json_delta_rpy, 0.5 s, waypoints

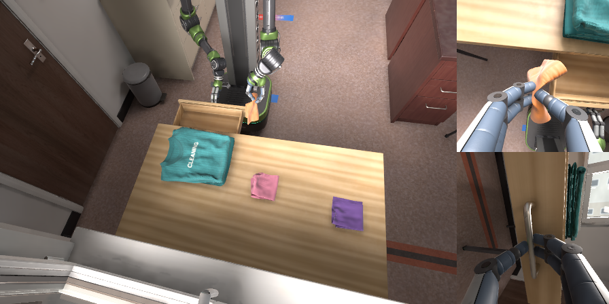R 447 -55 706, 96 0 -27, 27 0 96, 3, tips 0 -14 144, 12 7 146, -12 7 146. L 566 235 942, 27 0 -96, 0 -100 0, 0, tips 0 11 145, 12 -4 147, -12 -4 147. Base. Camera 1382 398 2022, -41 -20 -89, -22 97 -11

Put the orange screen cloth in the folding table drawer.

{"right": {"position": {"x": -20.4, "y": -0.4, "z": 2.0}, "rotation": {"roll": 0.4, "pitch": 0.3, "yaw": -0.1}, "grip": 0.00, "thumb": {"thumb_x": 0.0, "thumb_y": 27.3, "thumb_z": -16.1}, "index": {"index_x": 0.0, "index_y": -21.4, "index_z": -12.4}, "middle": {"middle_x": 0.0, "middle_y": -22.5, "middle_z": -13.5}}, "left": {"position": {"x": -0.6, "y": 0.7, "z": 0.3}, "thumb": {"thumb_x": 0.0, "thumb_y": -17.0, "thumb_z": -8.0}, "index": {"index_x": 0.0, "index_y": 14.5, "index_z": -7.5}, "middle": {"middle_x": 0.0, "middle_y": 13.9, "middle_z": -6.9}}, "base": {"forward": -0.1, "left": -0.4, "turn_left": 0.0}}
